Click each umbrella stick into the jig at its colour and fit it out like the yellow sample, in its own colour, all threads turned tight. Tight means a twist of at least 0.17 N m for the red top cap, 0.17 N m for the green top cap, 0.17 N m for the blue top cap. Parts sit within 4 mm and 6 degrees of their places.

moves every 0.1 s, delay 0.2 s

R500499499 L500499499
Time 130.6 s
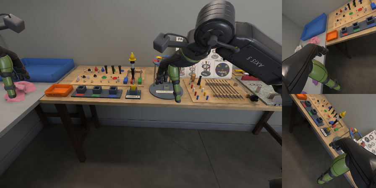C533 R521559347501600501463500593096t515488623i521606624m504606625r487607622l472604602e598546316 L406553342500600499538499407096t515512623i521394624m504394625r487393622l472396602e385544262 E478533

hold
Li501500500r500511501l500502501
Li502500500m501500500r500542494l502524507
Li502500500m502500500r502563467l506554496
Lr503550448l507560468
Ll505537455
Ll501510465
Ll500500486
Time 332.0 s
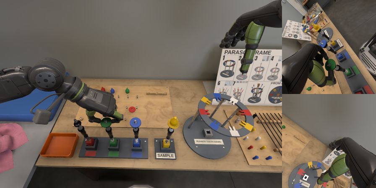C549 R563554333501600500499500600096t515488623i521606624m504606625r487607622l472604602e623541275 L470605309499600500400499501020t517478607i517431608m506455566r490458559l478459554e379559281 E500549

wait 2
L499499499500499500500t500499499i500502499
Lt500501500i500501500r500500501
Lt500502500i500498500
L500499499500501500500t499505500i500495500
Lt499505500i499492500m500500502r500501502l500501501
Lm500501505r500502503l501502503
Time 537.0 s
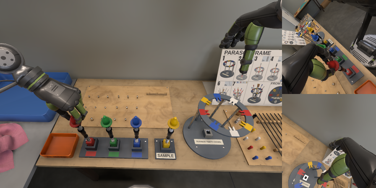C549 R563555333501600500499500600096t515488623i521606624m504606625r487607622l472604602e623540275 L445599309500600499405501531018t516469624i523435625m506438625r490460561l479460555e372544267 E500549

L501499499500552500500r500499497l500499498
L500498499500552500500m500505498l500499498e529490534
L500499498500552500500t500488497m500506498e529487529
L500499498500552500500i499507499r499499499l500499499
L500498498500551500500e523495520
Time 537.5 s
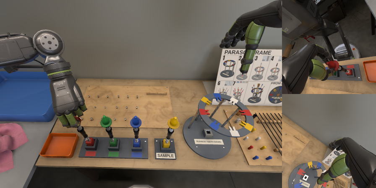C549 R563554333501600500499500600096t515488623i521606624m504606625r487607622l472604602e623540274 L445598309500600499472501596017t515469624i524435625m506438625r490459557l479459552e386540288 E500549

L499499499501552500500t500488496i499507498r499498499e524484515
L499499499501552500500t500487496e521479510
L499498498500552500500e518483507
L499498498500542500500t500493498i499504499m500503499e512486503
L500499499500520500500t500499500i500501500m500501500r500501500
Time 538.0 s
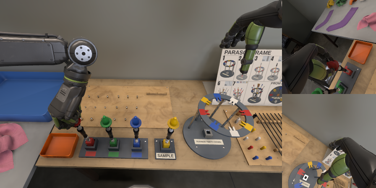C549 R563554333501600500499500600096t515488623i521606624m504606625r487607622l472604602e623540274 L445599309500600500563500578017t515469624i524435625m506438625r490457556l478458551e399532297 E500549

Lt500502500i500498500m500498500
Lt500504500i500496500m500496500
L499499499t500506500i500495500m500493500r500501502l500501501
Lm500494500r500501504l501502503
Li500499500r500501503l501502505
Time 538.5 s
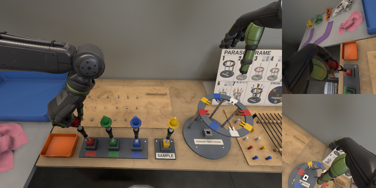C549 R563555333501600500499500600096t515488623i521606624m504606625r487607622l472604602e623540274 L445599309500600500587500549022t515471624i524433625m506436625r490458556l478458551e402529298 E500549

L499499499500489500500t500501500r500501506l500500504
L498499500500466500500i499501500l500500502e495502497
L497499501500448500500r500500504l500500502
L498499501500441500500i500501500r500500502e483505489
L499499499500441500500r500500502l500500502
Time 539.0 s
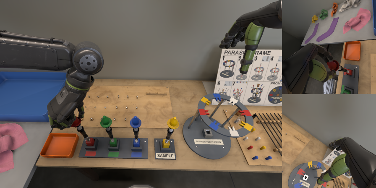C549 R563555333501600500499500600096t515488623i521606624m504606625r487607622l472604602e623540274 L444598309500600500574500567031t515476624i524430625m506430626r490460563l478460556e401529298 E500549

L499499499500441500500e473506478
L499499499500441500500l501500501
L499499499501441500500l501500501
L499499499500441500500
L499499499500441500500
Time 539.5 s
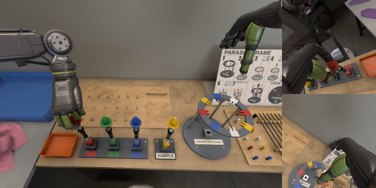C549 R563555333501600500499500600096t515488623i521606624m504606625r487607622l472604602e623540274 L444598309500600499474500597030t515476624i524431625m506430626r490460566l478460559e388533288 E500549

L499500499500441500500
L499500499501441500500
L500499499501444500500
L500499499500448499500e486515459
L500499499500454499500t500496500i500504500m501504500
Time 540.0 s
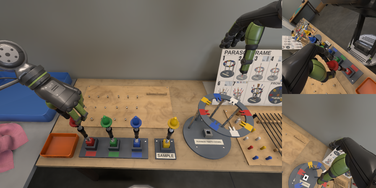C549 R563554333501600500499500600096t515488623i521606624m504606625r487607622l472604602e623540274 L444599309500600499402500520030t515476624i524431625m506430626r490460566l479460559e372542264 E500549

L501499499500466500500t500495500i500505500m501505500
L501499499500479500500t500495500i500505500m500505500
L500499500500489500500t500495500i500506500m500506500
Lt500495500i500501500m500506500
L500499499500503500500t500501500m500506500
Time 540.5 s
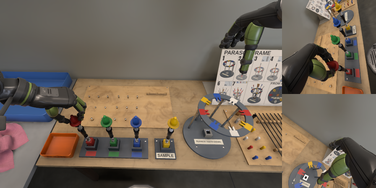C549 R563555333501600500499500600096t515488623i521606624m504606625r487607622l472604602e623540275 L444599310501600500413500450022t515472625i524435626m506435626r490460566l479460559e367548249 E500549

L500499498500511500500t501496499i499504499m500502499
L501500499500525501500t501491497i499507498m500503497r500499498l500500499e502498514
L501500499500538501500t500488497r500500497l500500497
L502500499500547500500t500488496i499507498m500503498r500500497
L502499499500551499500t500488497m500504499r500500497l501499498
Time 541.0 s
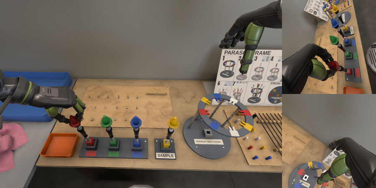C549 R563554333501600500499500600096t515488623i521606624m504606625r487607622l472604602e623540275 L444599310500600500407500464018t516471625i524437626m506439625r490460565l479460559e367548252 E500549

L502499499500552499500t500488497i498508498r500500497l501499498
L502498499500552500500t500487497m499505498r500500497l501499498
L501498498500553500500t500486496m499506498r500500497l500500498
L501499498500552500500t500485496i499509498r500499497l500500498
L501499499500552500500i499510497l500500498e528493538
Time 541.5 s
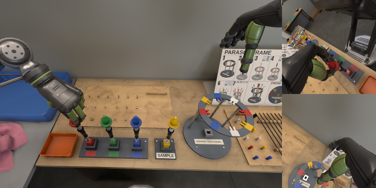C549 R563554333501600500499500600096t515488623i521606624m504606625r487607622l472604602e623540275 L445598309500600499415501552017t515470624i524437626m506439625r490460561l479459555e375542272 E500549

L500498499501552500500r500499498l500499498e531486534
L500499498501552500500
L500499498500552501500e526493524
L500499498500552501500i498509497r500499499l500500499e526488520
L499498499500552500500e525483515
